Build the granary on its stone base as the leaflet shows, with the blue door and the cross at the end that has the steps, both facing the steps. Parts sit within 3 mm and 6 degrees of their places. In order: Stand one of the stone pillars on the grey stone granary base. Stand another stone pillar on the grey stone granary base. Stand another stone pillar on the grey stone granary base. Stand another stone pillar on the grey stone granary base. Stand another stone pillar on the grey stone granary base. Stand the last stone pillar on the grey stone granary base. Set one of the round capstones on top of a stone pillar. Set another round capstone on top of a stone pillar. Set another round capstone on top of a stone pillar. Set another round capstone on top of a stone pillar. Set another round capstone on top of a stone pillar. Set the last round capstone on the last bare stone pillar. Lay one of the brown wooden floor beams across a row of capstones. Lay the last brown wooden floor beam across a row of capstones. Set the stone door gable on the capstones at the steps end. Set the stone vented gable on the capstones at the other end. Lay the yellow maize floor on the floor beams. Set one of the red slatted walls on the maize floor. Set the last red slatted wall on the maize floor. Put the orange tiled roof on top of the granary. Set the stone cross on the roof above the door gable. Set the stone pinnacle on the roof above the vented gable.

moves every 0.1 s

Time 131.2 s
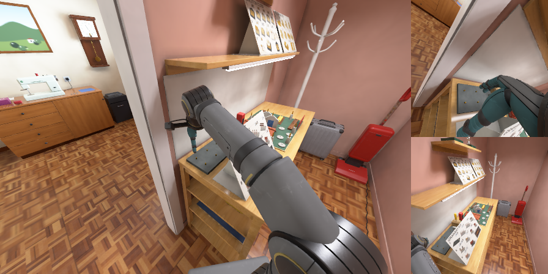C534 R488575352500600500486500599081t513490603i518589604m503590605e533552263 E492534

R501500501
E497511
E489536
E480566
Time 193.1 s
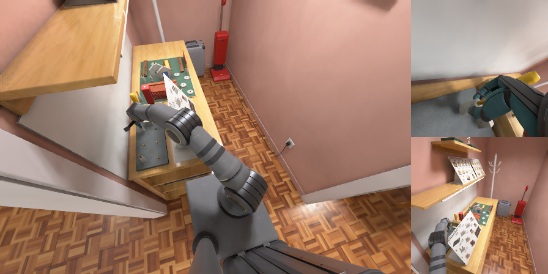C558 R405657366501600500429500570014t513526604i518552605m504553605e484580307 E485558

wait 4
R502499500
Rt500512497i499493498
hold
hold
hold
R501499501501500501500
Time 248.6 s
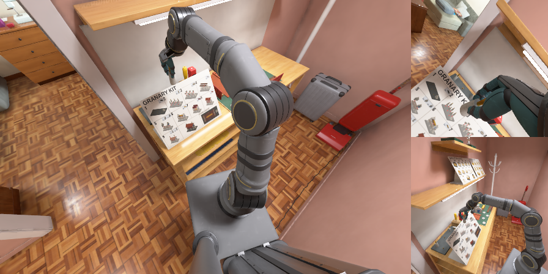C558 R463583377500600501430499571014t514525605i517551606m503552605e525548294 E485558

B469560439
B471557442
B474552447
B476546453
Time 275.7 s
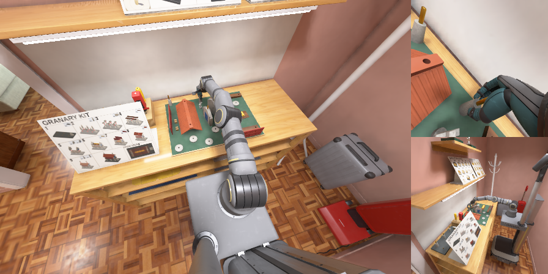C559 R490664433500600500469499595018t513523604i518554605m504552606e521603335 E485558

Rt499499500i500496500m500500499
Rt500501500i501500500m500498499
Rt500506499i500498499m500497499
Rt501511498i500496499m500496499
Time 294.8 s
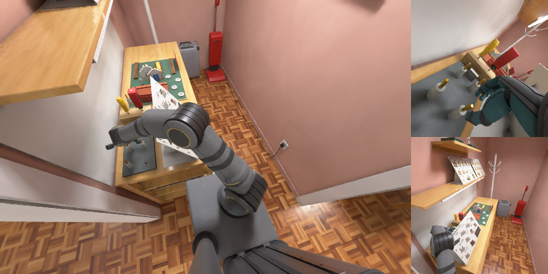C558 R414647340500600503472497596035t513515605i518563605m503563605e490563296 E485558

R513435514501493500500
R517436518501492500500
R521437522501492501500
R523439525502491501500
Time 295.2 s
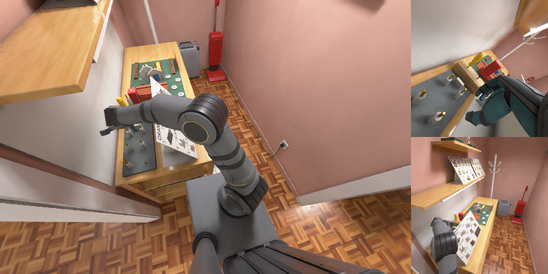C558 R418627345499600505465495593035t513515605i518563605m503563605e500555294 E485558

R526442529502490501500
R529446532502490501500
R533451537502490501500
R537456540502489501500
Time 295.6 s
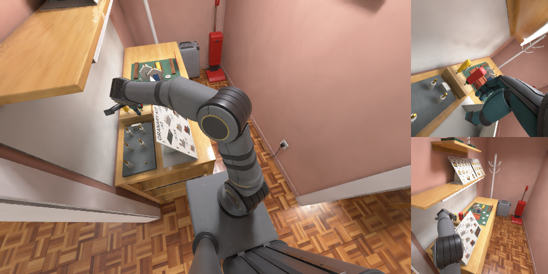C558 R426609355497600506455493589035t513515605i518563605m503563605e510550293 E485558

R540463544502489501500
R542468547502489501500
R543474549502490501500
R544478550502491501500
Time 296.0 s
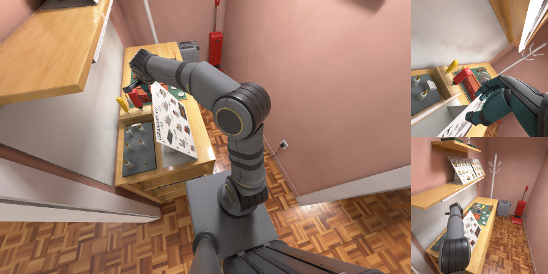C558 R439599369495600508445491583035t513515605i518563605m503563605e517549294 E485558

R544481549502491501500
R543482548502492501500e519508523
R539484543501494501500
R533487536501495501500
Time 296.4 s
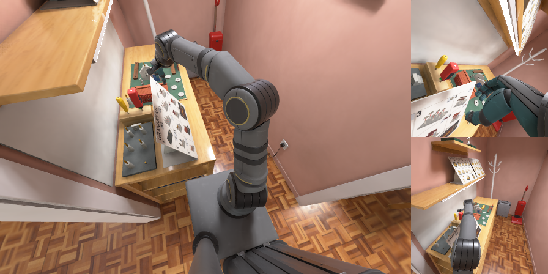C558 R452593384494599509438489578035t513515605i518563605m503563605e523551301 E485558

R522492524
hold
hold
hold
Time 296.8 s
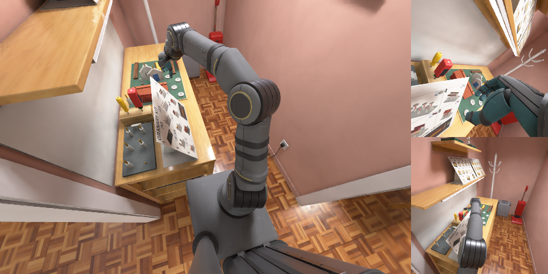C559 R457591390493599509436488576035t513515605i518563605m503563605e525553304 E485558

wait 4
R500500500
hold
hold
hold
B500499501
B500494507
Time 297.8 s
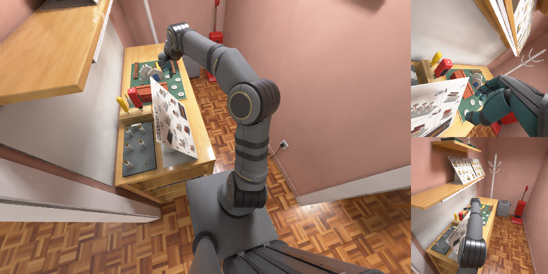C558 R457591390493599510436488576035t513515605i518563605m503563605e525553304 E485558

B500484518
R502499500 B500473531
B500463544
B501454555
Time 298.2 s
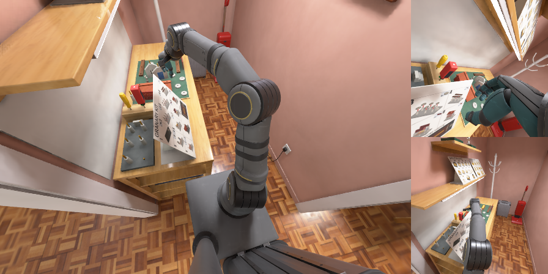C558 R457591390493599510436488576035t513515605i518563605m503563605e526552304 E485558

B502446563
B502440570
B502435576
B503432580
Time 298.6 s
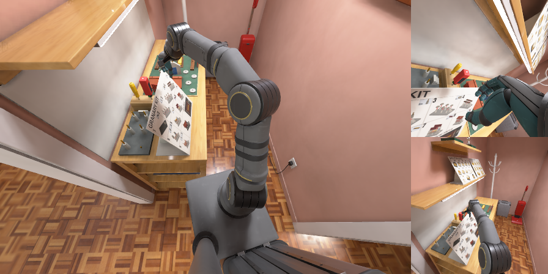C558 R457591390493599510436488576035t513515605i518563605m503563605e527552305 E485558

B503432581
B503433579
B503436575
B503441570
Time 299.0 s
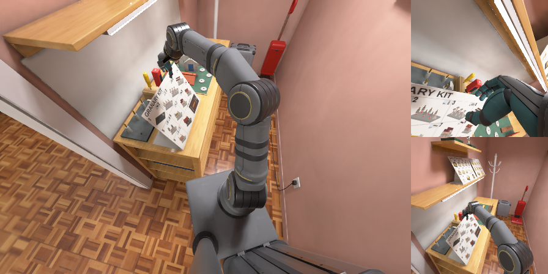C558 R457591390493599510436488576035t513515605i518563605m503563605e527552305 E485558

B502447562
B501455553
B500464542
B500475530
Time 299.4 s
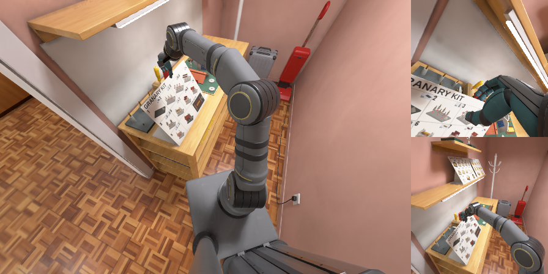C559 R457591390493599510436488576035t513515605i518563605m503563605e524553304 E485558

B500486517
B501494507
B502495504
B505491506
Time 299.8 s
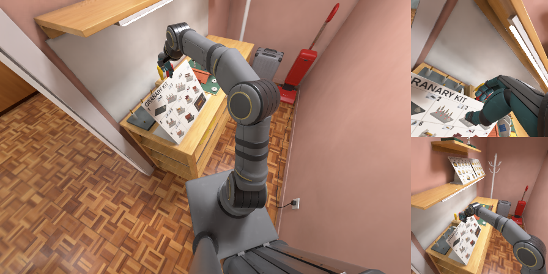C558 R457591390493599510436488576035t513515605i518563605m503563605e525552304 E485558

B509485511
B512479516
B515474521
B518468525
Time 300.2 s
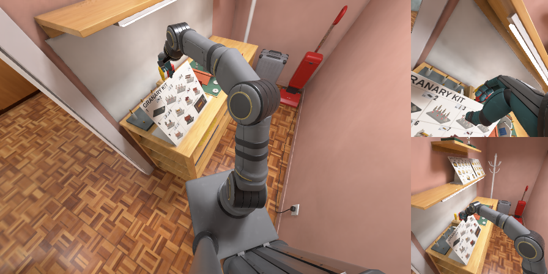C558 R457591390493599510436488576035t513515605i518563605m503563605e525552304 E485558

B522463529
B524459533
B527455536
B529451539
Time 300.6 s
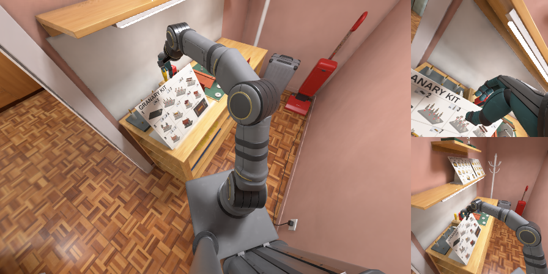C558 R457591390493599510436488576035t513515605i518563605m503563605e527552306 E485558

B532447542
B534444545
B536441547
B537439549
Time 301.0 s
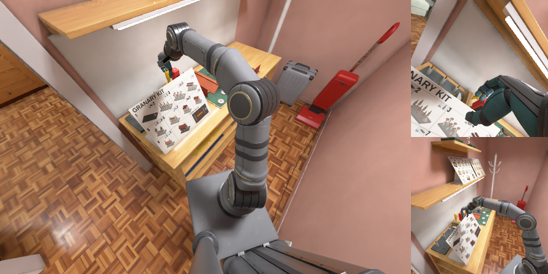C558 R457591390493599510436488576035t513515605i518563605m503563605e525552304 E485558

B538437551
B539436552
B540435552
B540435552
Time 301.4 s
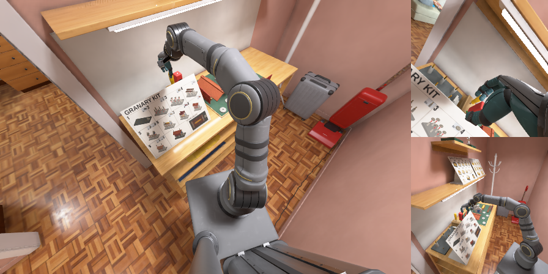C558 R457591390493599510436488576035t513515605i518563605m503563605e527553307 E485558

B540435552
B539435552
B539436551
B538438550
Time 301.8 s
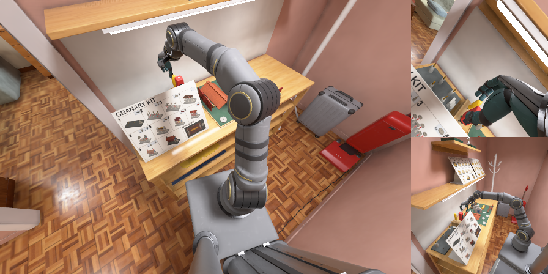C558 R457591390493599510436488576035t513515605i518563605m503563605e525553304 E485558

R500500501 B537440549
B535442547
B533445544
B531448541
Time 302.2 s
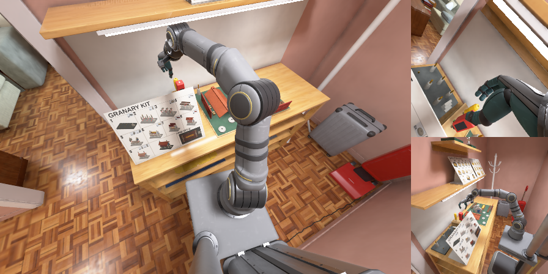C559 R457591390493599510436488576035t513515605i518563605m503563605e526553306 E485558

B529452538
B526456535
B523460532
B521465528
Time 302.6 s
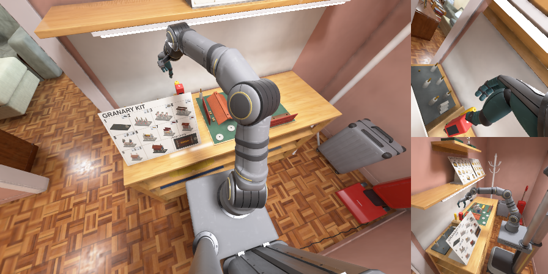C559 R457591390493599509436488576035t513515605i518563605m503563605e526553305 E485558

B518470524
B514475520
B511480516
B508486511
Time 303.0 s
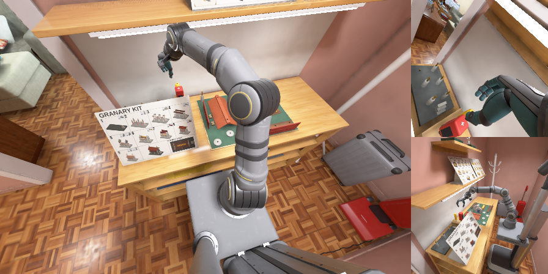C559 R457591390493599510436488576035t513515605i518563605m503563605e525553304 E485558

B505492507
hold
hold
hold
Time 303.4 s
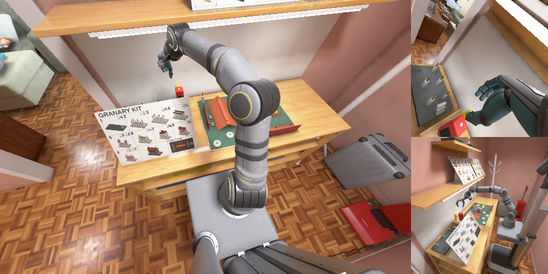C559 R457591390493599510436488576035t513515605i518563605m503563605e525553304 E485558

hold
R512508504500501500500
R523517508500503501500
R536527513501505501500
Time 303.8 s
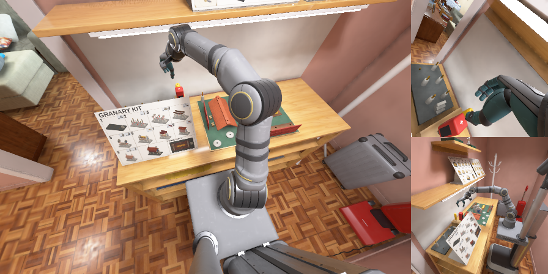C558 R458592390493599510436488576035t513515605i518563605m503563605e526552304 E485558

R545534516501507501500
R549539519501508501500
R551541521501509501500
R548542525502510501500
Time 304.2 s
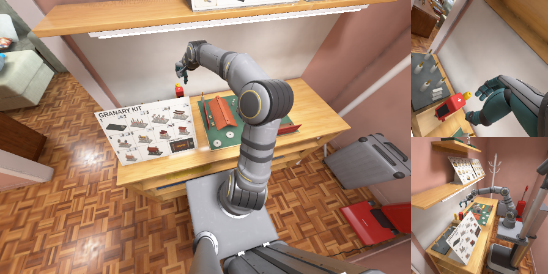C558 R473604396492599511443486581035t513515605i518563605m503563605e531552303 E485558

R545544530502511501500
R539545536502511501500
R533544541502511501500
R526543547503511501500
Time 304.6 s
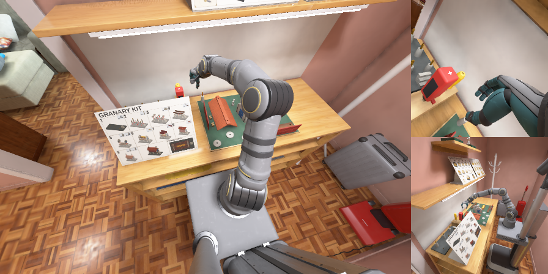C558 R486618407492599514453484587035t513515605i518563605m503563605e534556309 E485558

R519543550503511501500
R514543552503511501500
R510543552503510501500
R507542547502509501500
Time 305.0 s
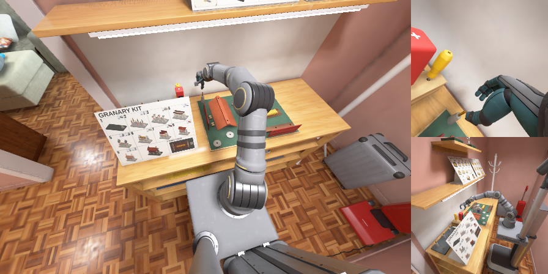C559 R492630421493598517463482591035t513515605i518563605m503563605e531567321 E485558

R505541540502507500500
R503536528502505500500
R502531518502504500500
R501523509
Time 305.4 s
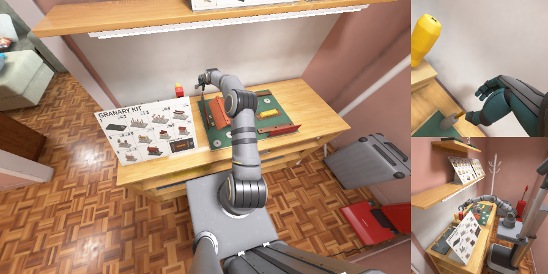C559 R493643433494598519470480593035t513515605i518563605m503563605e527580329 E485558

R501516504
R501509501
R501505500
R500502500
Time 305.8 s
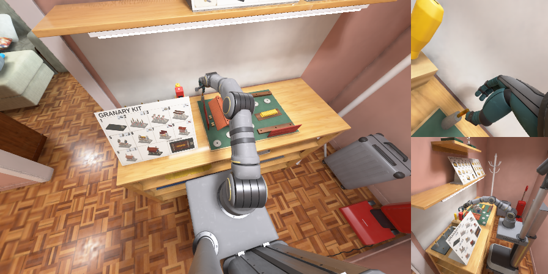C559 R494648435494598520471479594035t513515605i518563605m503563605e526582330 E485558

hold
hold
R500500500
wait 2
R501510500
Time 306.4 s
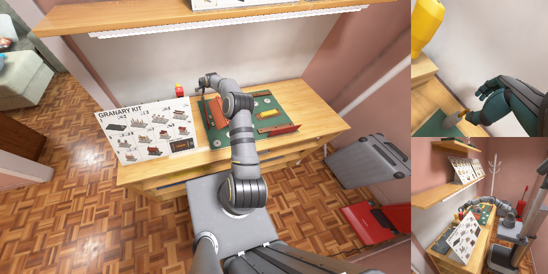C559 R493649435494598520471479594035t513515605i518563605m503563605e526583330 E485558

R502521499
R502531499
R502536499
R501534500
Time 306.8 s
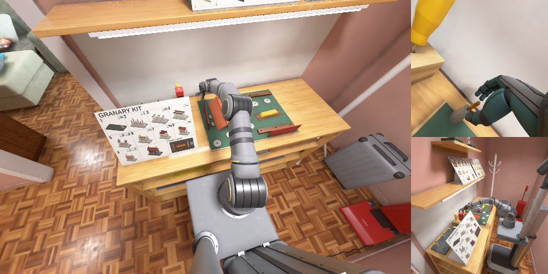C559 R494658434494598520471479594035t513515605i518563605m503563605e526586332 E485558

R501529500
R501518500
hold
hold
